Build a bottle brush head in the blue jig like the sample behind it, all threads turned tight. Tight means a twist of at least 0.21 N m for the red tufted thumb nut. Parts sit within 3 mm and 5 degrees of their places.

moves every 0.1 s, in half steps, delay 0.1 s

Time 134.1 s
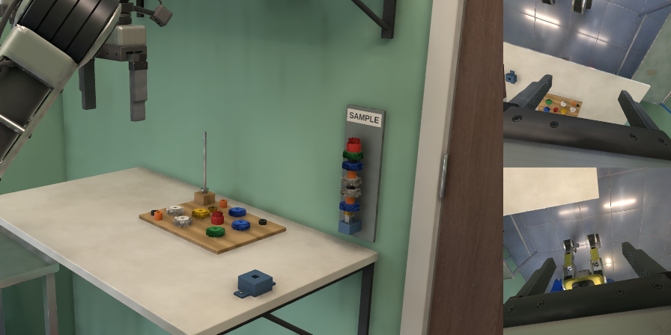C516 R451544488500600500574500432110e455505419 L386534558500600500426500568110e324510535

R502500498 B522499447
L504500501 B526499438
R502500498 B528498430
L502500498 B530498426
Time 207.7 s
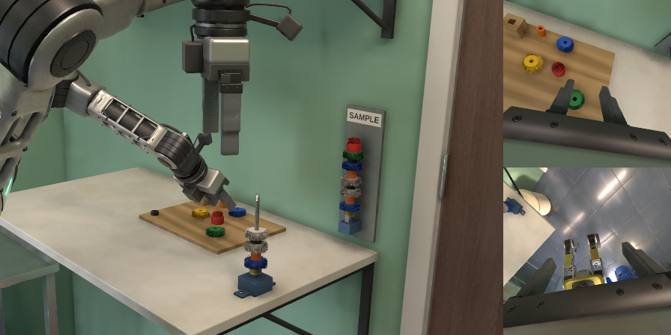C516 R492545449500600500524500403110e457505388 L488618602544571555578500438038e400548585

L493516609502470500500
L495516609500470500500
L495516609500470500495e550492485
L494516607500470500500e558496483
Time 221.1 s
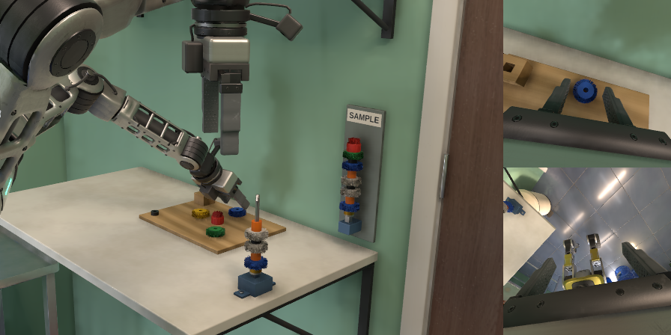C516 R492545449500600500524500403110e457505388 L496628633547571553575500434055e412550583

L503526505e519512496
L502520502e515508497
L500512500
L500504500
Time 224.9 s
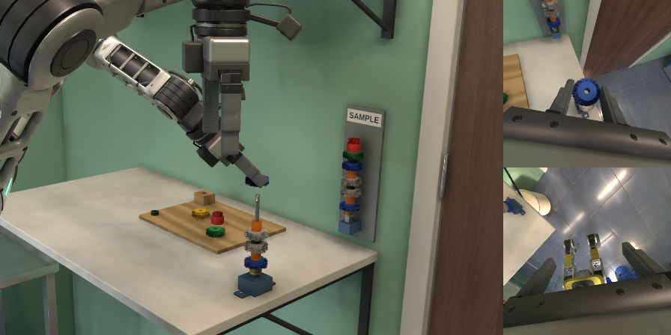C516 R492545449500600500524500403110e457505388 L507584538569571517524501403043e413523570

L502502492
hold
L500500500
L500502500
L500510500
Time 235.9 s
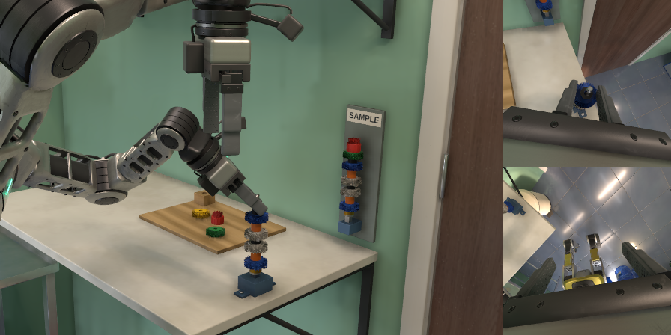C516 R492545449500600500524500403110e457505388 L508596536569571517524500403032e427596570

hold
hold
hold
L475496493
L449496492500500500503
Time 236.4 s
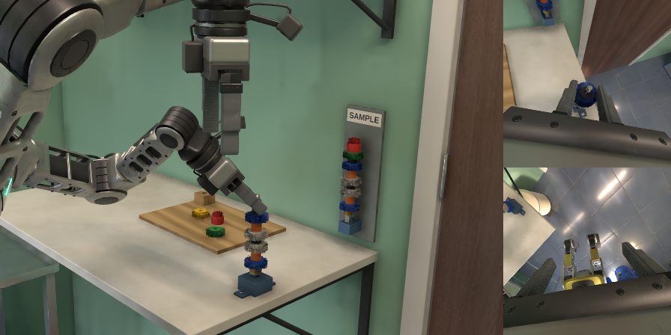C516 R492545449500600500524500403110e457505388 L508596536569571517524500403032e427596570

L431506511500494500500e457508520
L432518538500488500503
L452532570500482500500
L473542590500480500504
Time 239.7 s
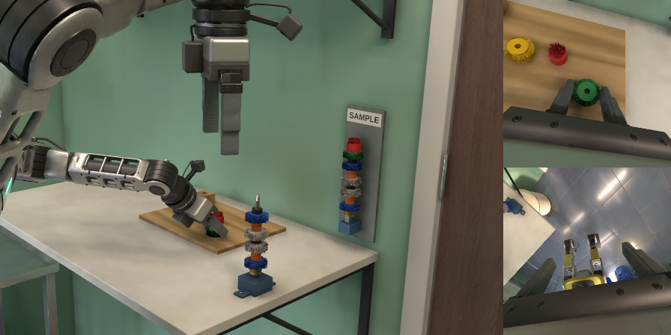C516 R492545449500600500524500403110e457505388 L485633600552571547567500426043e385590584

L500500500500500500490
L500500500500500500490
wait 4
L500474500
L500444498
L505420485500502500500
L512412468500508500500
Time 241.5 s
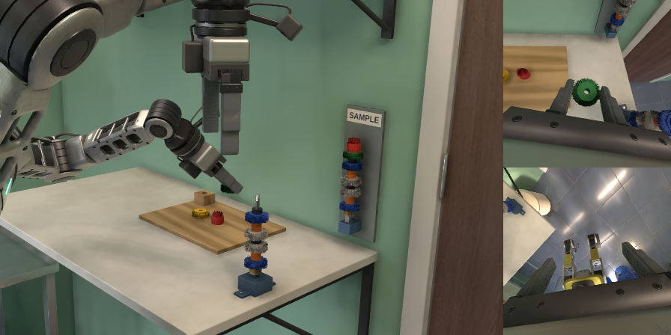C516 R492545449500600500524500403110e457505388 L495597572564571531544500410043e402590583

L531446412500526500500
L534454409500524500500
L534472405500516500500
L532488406500508500500
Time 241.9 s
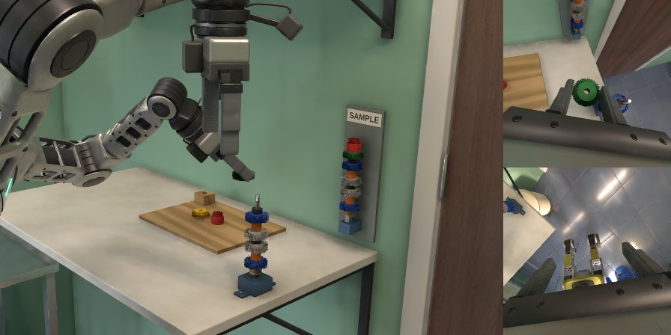C516 R492545449500600500524500403110e457505388 L502585553568571520528500404043e419589578

L527502424
L518508446
L509508473
hold
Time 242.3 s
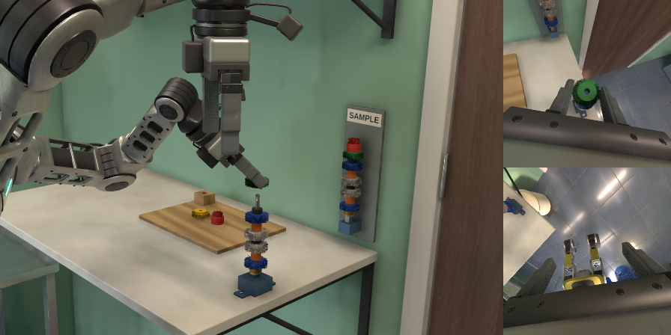C516 R492545449500600500524500403110e457505388 L507584537569571518524501403043e432589570

hold
hold
L500500500
L500502500
L500510500
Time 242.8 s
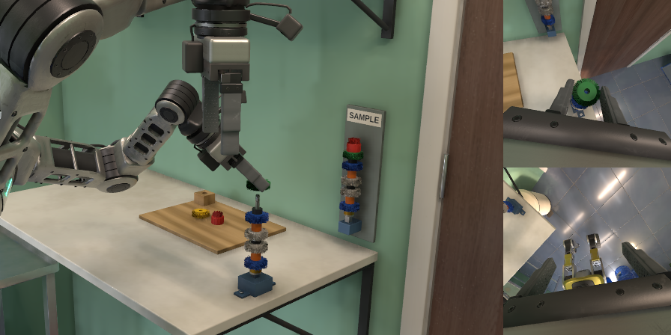C516 R492545449500600500524500403110e457505388 L508585536569571517524500403043e433589570

L500518500
L500522500
L500522500
L500522500
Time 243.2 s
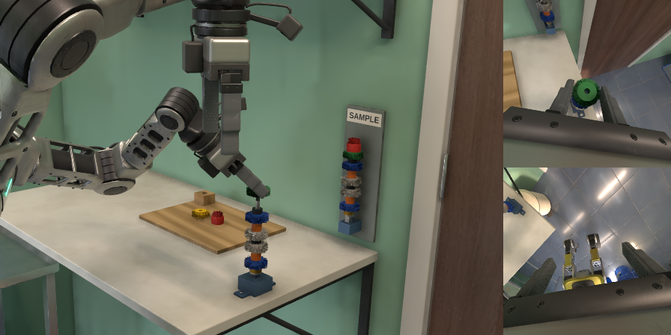C516 R492545449500600500524500403110e457505388 L508588536569571518524500403043e431591570

L500522500
L500522500e490516500
L498526500500500502513e490518498
L500528500
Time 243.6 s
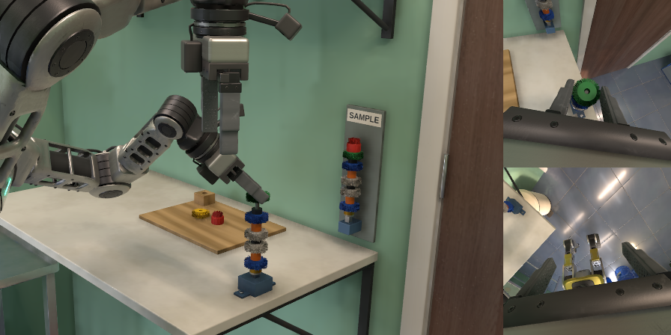C516 R491544449500600500524500403110e457505388 L508590536570569518524500403043e429593571

hold
hold
hold
L500500500
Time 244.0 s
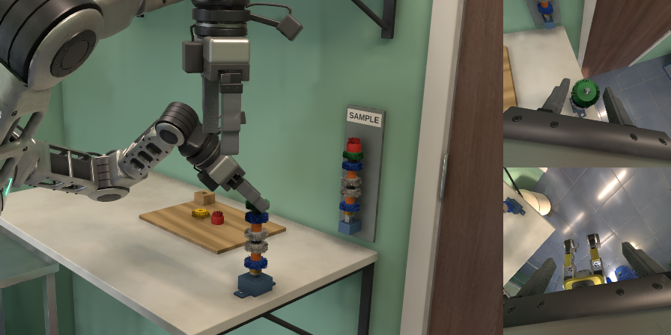C516 R492545449500600500524500403110e457505388 L508594536569570517524500403056e428594570

hold
hold
hold
L473498493
L443496489
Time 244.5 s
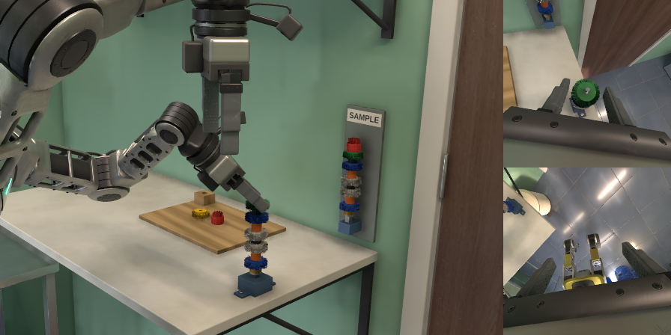C516 R492545449500600500524500403110e457505388 L507594536569570517524500403056e428594570

L422496495498498502500
L421502507495492505497e457482534
L444516538490482510500e450480535
L473526566485472513500
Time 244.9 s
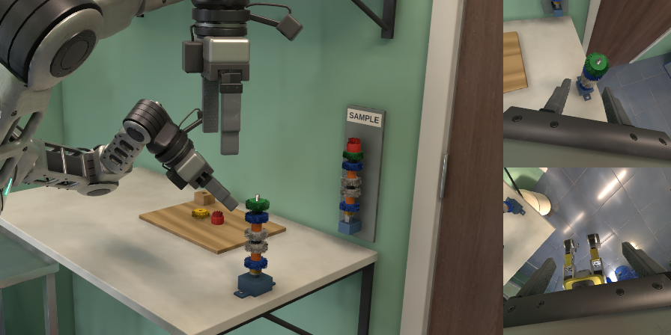C516 R492545449500600500524500403110e457505388 L492594536567572518528498404053e422593575

L490532584482468517500
L494532586482468517500
L494532586483468515500
L494532586483468515497
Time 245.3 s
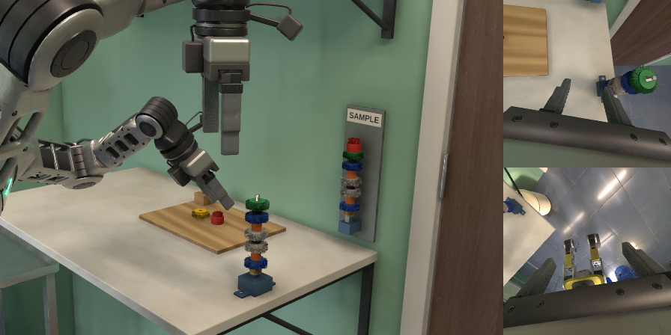C516 R492545449500600500524500403110e457505388 L489600553553582522550491414053e412591580

L494532586483468515500
L494532584483468515500
L492530582483468515500
L492530584485468515497
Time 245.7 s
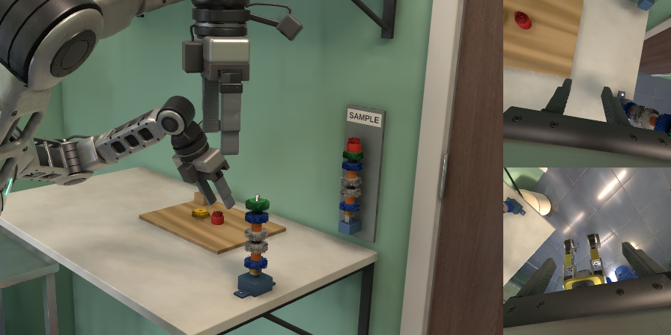C516 R492545449500600500524500403110e457505388 L488607571538590522570487429050e406590582

L492532584485468515500
L494532582483468515500
L494530582483468515500
L494528582485468515497
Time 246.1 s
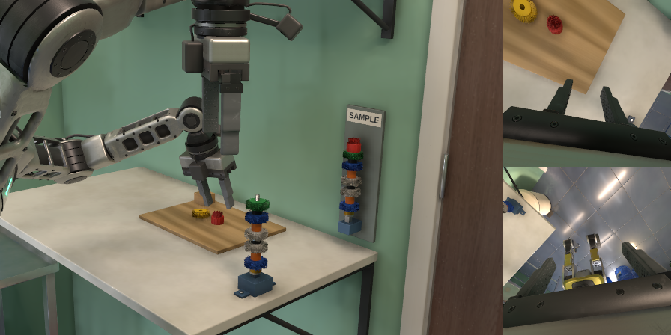C516 R492545449500600500524500403110e457505388 L486614589523596517586488449047e406589582

L492530582485468515500
L495530580483468515500
L494530582483468515500
L495528578485470513500
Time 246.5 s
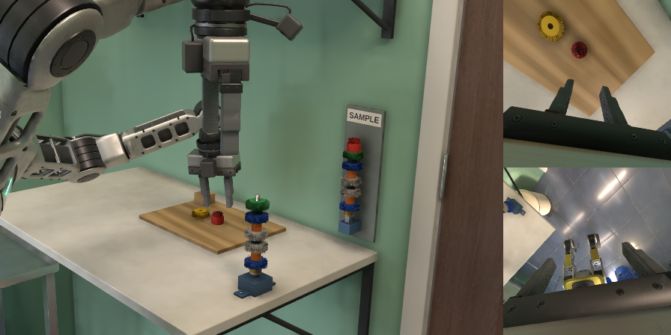C516 R492545449500600500524500403110e457505388 L485620606509599507596494472044e413588581

L496522564490476512500
L497516546492482509497
L499508524497490504497
L500502508
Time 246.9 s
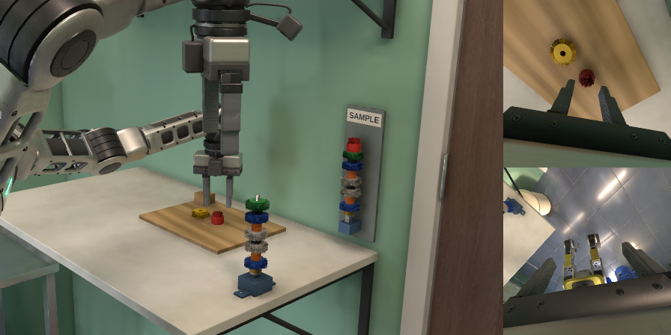C516 R492545449500600500524500403110e457505388 L484625618500600499599500489041e425582577

hold
hold
hold
hold
L500516500
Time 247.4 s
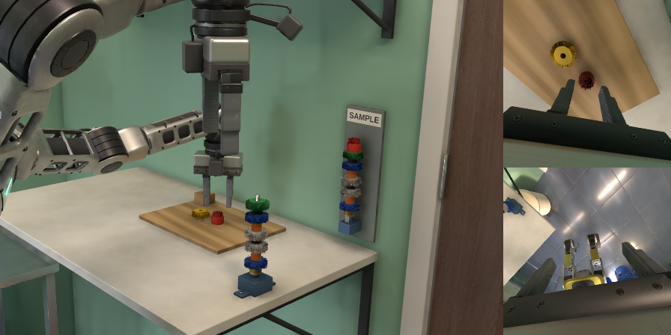C516 R492545449500600500524500403110e457505388 L484625619500600500599500489041e426581577

L500532498
L500538498
L500534498
L500528500
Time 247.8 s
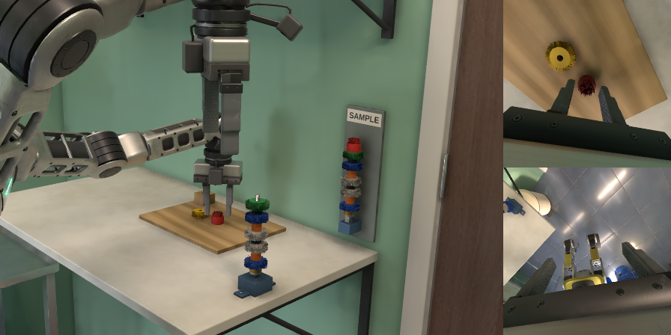C516 R492545449500600500524500403110e457505388 L484631619500600500599500489041e425583577

L500522500
L500512500
hold
hold
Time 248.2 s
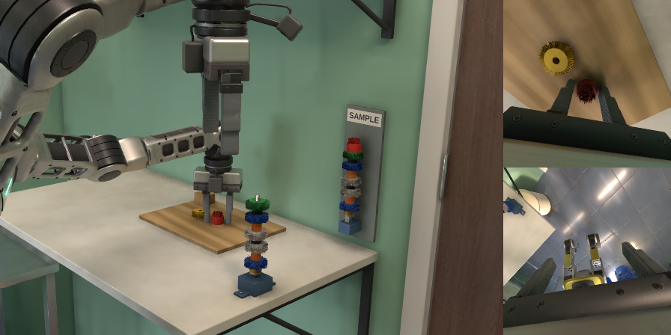C516 R492545449500600500524500403110e457505388 L484635618500600500599500489041e425585576

L498500500500500500460
hold
hold
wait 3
L500474500500492502500
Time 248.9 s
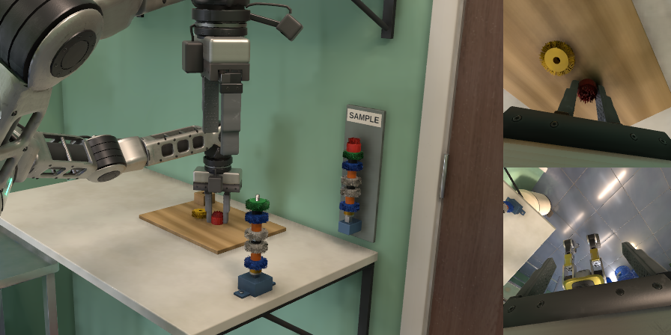C516 R492545449500600500524500403110e457505388 L484635618500600500599500489029e425585576

L502446498500484502500
L505426485500476500500
L508420469500470500500
L511430451500464500500
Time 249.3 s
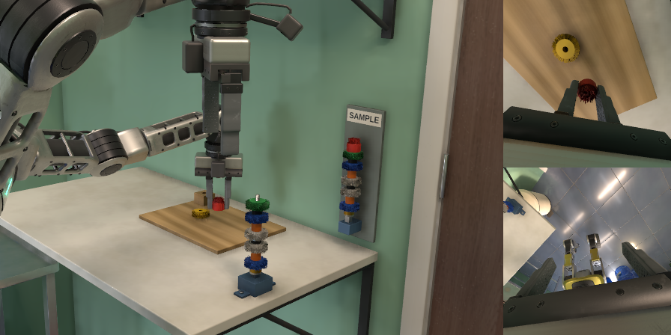C516 R492545449500600500524500403110e457505388 L484623616500600500600500502029e425582577

L516444436500462500500
L520454426498464500500
L521456423498464500500e504494499
L521458421498464502500e504478503
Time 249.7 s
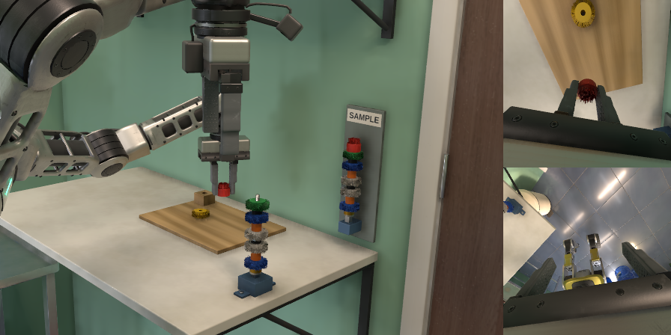C516 R492545449500600500524500403110e457505388 L488611603500600500596500529029e426583577

L519458422500462502500e501470504
L521458421498462500500e507464503
L521458421498462500500e510462500
L521456421498462500500e517462495
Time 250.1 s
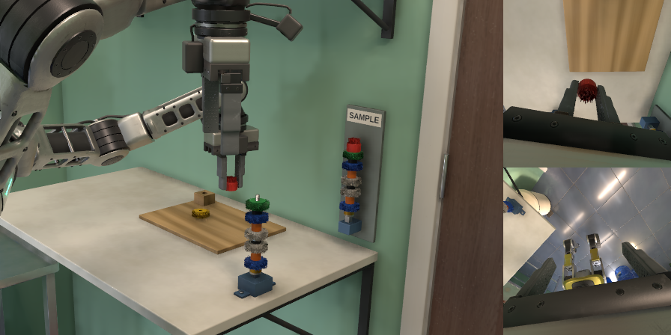C516 R492545449500600500524500403110e457505388 L492602586500600500584500554029e427577577

L521456421500462500500e520460492
L521458421500464500500e523460488
L521458421498464500500e527460485
L521460423498462500500e528462479
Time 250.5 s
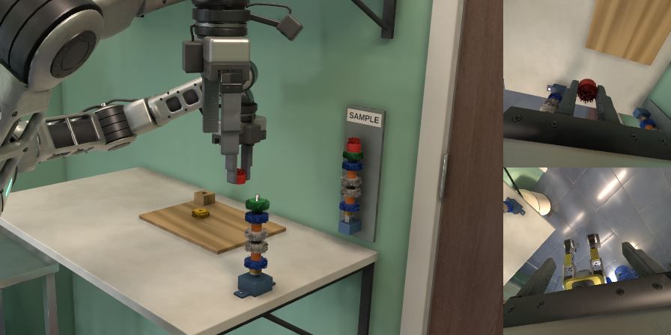C516 R492544449500600500524500403110e457505388 L497593569500600500567500574029e431568576

L521462423500462500500e531464475
L521472421500462500500e532466473
L522482419500462500500e528466473
L522492419498464500500e526468472
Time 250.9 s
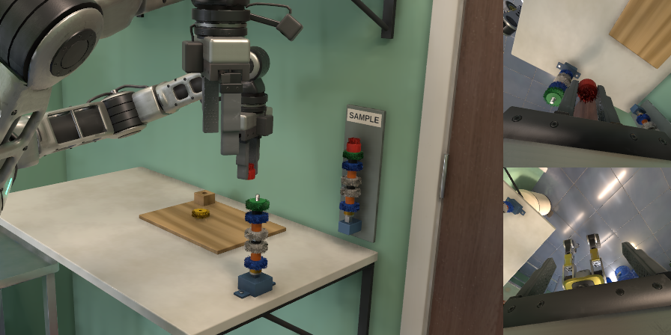C516 R492545449500600500524500403110e457505388 L502586552500600500544500590029e437561571

L521502423498466500500e524470472
L516508438500472500500e519474477
L513508456500478500500e511482484
L506506477e503488493
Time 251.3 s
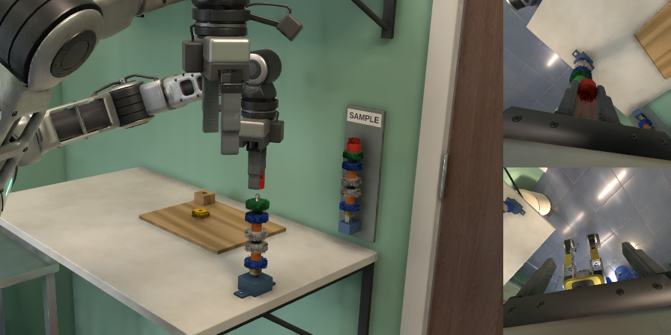C516 R492544449500600500524500403110e457505388 L506586537500600500523500597029e442554565

hold
hold
hold
hold
L500506500
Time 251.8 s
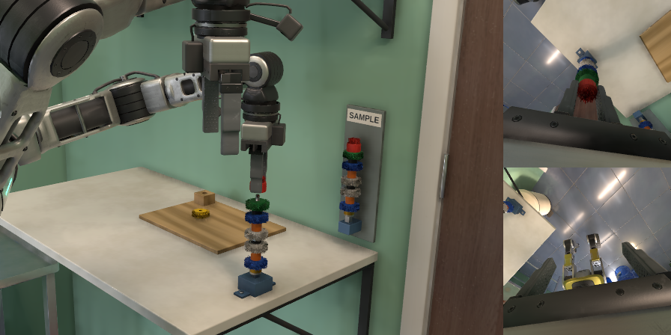C516 R492545449500600500524500403110e457505388 L506587535500600500520500598029e443553564

L502510500
L502512500
L500510500
L498512500
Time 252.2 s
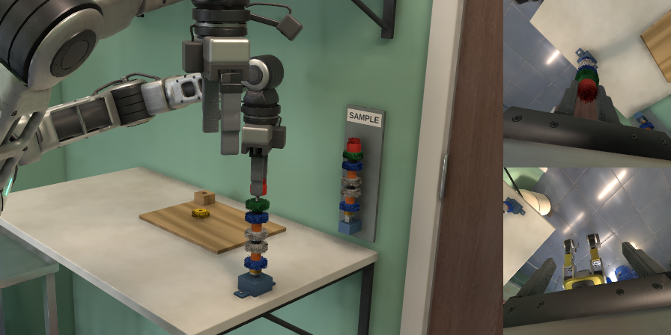C516 R492545449500600500524500403110e457505388 L506589535500600500520500598029e443553564

L500512500
hold
L500500500
hold
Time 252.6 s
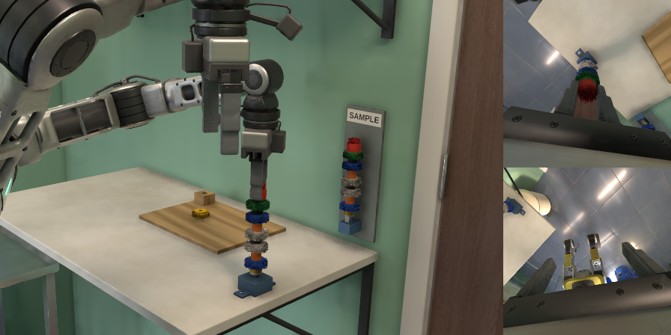C516 R492545449500600500524500403110e457505388 L506590535500600500520500598029e443554564

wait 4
L500500500500502500500
L500502500500532500500
L500502500500570500500
L500504500500592500500
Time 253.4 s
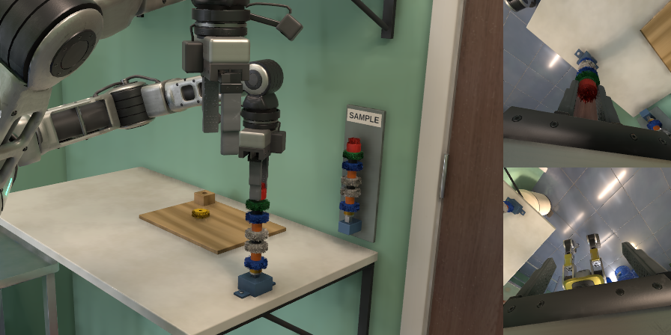C516 R492545449500600500524500403110e457505388 L506590535500600500535500594029e443554565

L500504500500596500500
L500504500500598500500
L500504500500598500500
L500504500500598500500
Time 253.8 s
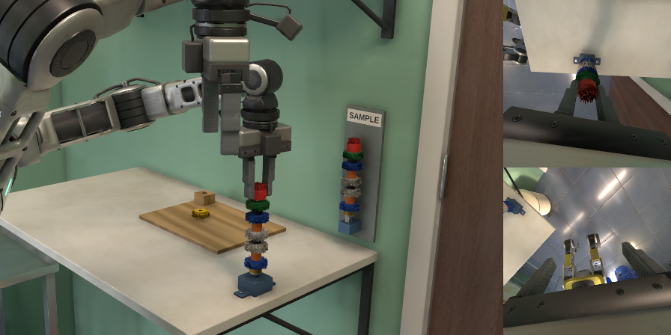C516 R492545449500600500524500403110e457505388 L506590535500600500588500548029e443556565

L500506500500598500500
L502504500500598500500
L502504500500598500500
L500504500500598500500
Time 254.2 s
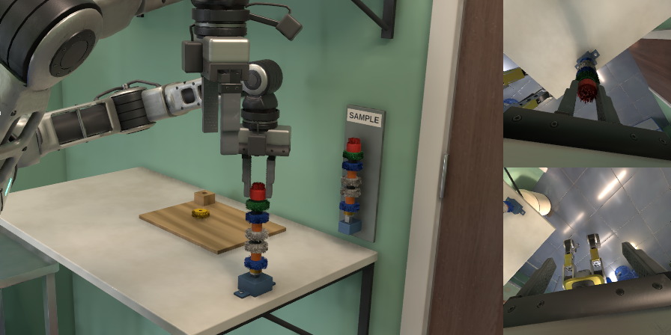C516 R492545449500600500524500403110e457505388 L506590535500600500598500479029e444557564

L500504500500598500500
L502506500500598500500
L502504500500598500500
L500504500502598500500
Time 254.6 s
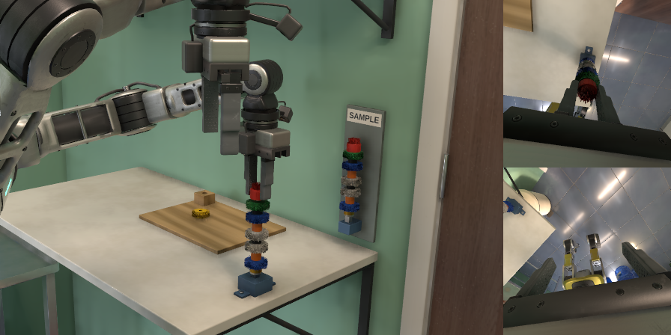C516 R492545449500600500524500403110e457505388 L506591535500600500560500420029e444558564

L500506500500598500500
L502506500500592500500
L502506502500560500500
hold
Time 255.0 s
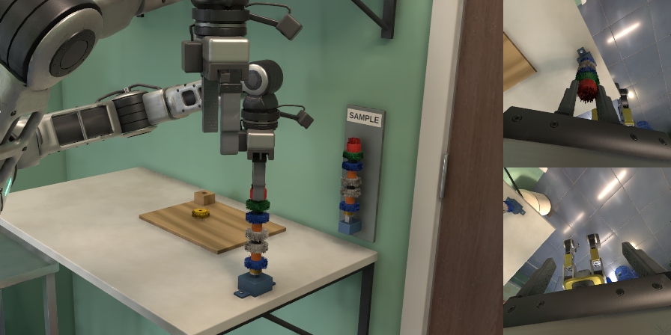C516 R492545449500600500524500403110e457505388 L506591535500600500497500400029e444559564

hold
hold
L500500500500500500500
hold
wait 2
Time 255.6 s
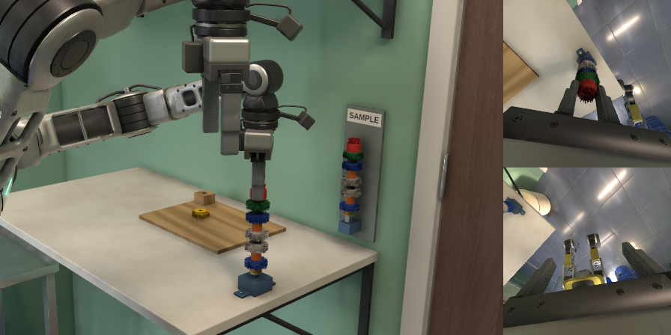C516 R492545449500600500524500403110e457505388 L506591535500600500492500400029e444559564

L500504500500494500513
L500506502502484500500e495490503
L500504502502448500500e491468504
L502498500500410498500
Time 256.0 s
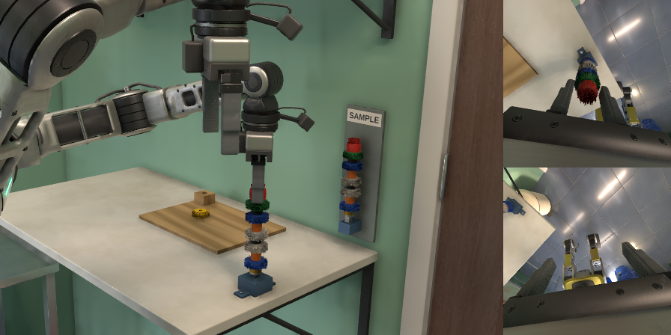C516 R492545449500600500524500403110e457505388 L506591536500600501502501400042e444558564

L500498500500392498500e496484501
L500502500500388500500
L500500500498388500500
L500500500498388500500
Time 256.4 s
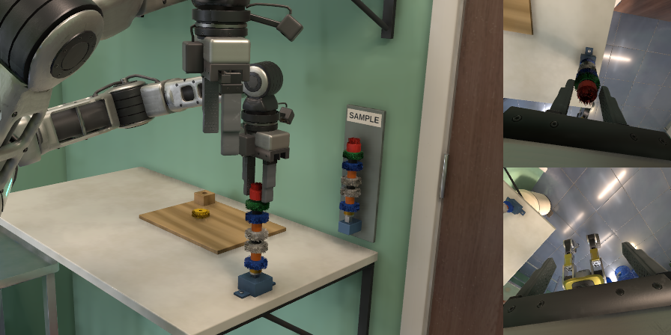C516 R492545449500600500524500403110e457505388 L506591535500600500572500430042e443554565

L500500500500388500500e500496500
L500500500500386500500
L500500500500386500500
L500502500500388500500e498494500
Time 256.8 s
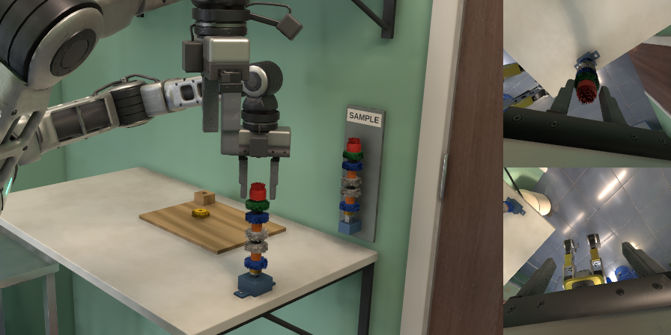C516 R492544449500600500524500403110e457505388 L506591535500600500600500505042e443554565

L500500500500388500500
L500498500500388500500
L500498500500388500500
L500502500500388500500e500494500
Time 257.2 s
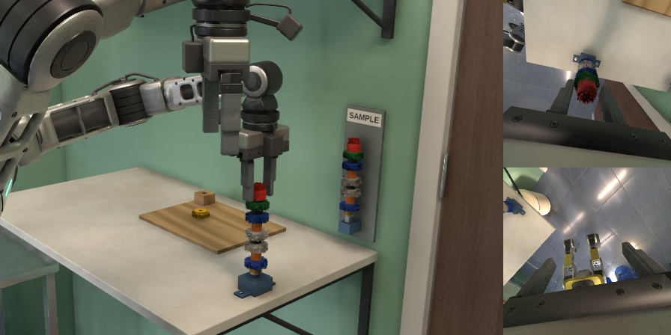C516 R492545449500600500524500403110e457505388 L506591535500600500564500577042e442553565

L500500500498386500500
L500500500498386500500
L500500500500388500500e498494500
L500500500500388500500
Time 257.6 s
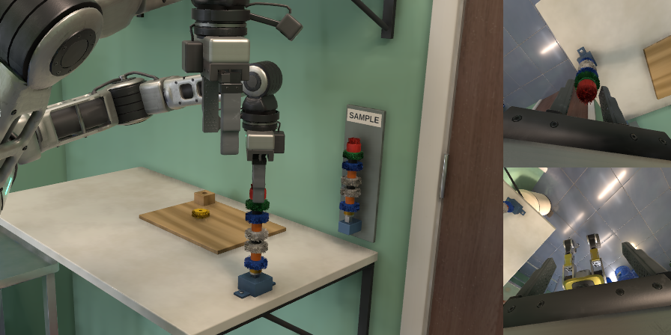C516 R492545449500600500524500403110e457505388 L506591535500600500487500599042e442553565

L500500500500388500500
L500500500500388500500e498494500
L500500500500388500500
L500498500500386500500
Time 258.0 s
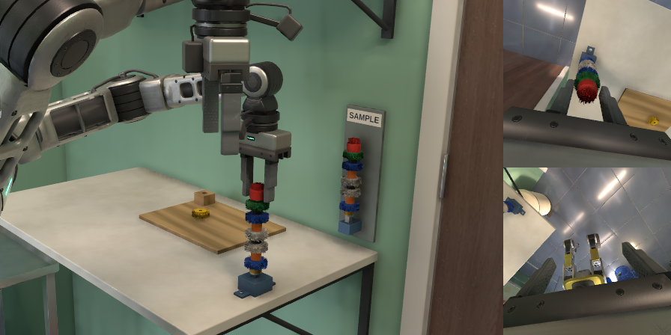C516 R492545449500600500524500403110e457505388 L506591536500600500419500558042e442551565

L500500500500386500500e498494500
L500502500500388500500
L500500500500388500500
L500500500498394500470e496490501
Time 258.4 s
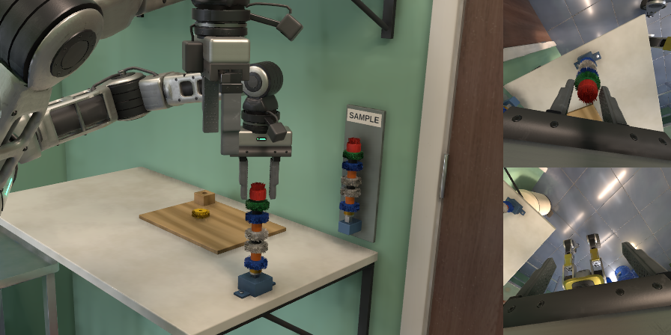C516 R492545449500600500524500403110e457505388 L506591535500600500402500480042e442550565

L500500500500430498500
L500500500500476500500
L500500500500536500500
L500500500500586500500
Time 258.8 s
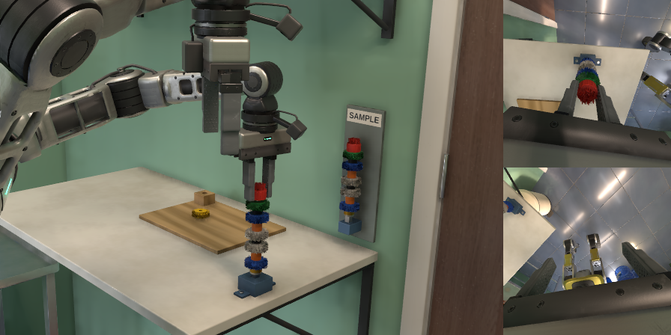C516 R492545449500600500524500403110e457505388 L506591535500600500416500445029e441549565

L500500500500610500500
L500500500500614500500
L500500500500614500500e500502500
L500500500500614500500
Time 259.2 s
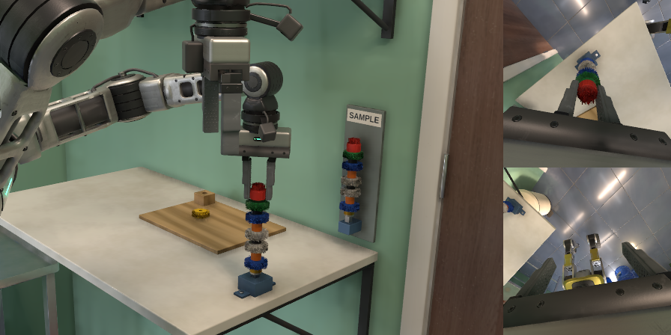C516 R492545449500600500524500403110e457505388 L506591535500600500402500520029e442551565

L500500500500614500500
L500500500500614500500
L500500500500614500500e500500500
L500500500500614500500
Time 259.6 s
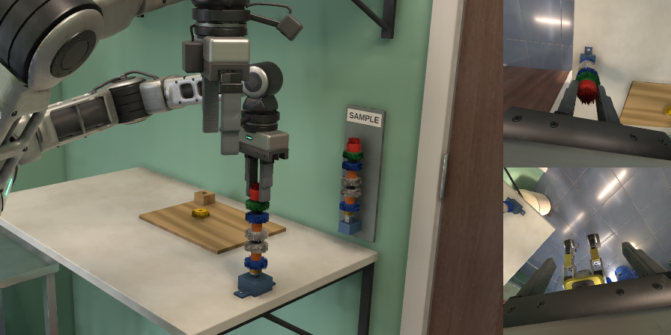C516 R492545449500600500524500403110e457505388 L506591535500600500449500586029e442552565

L500500500500616500500
L500500500500616500500
L500500500500614500500e500502500
L500500500500614498500
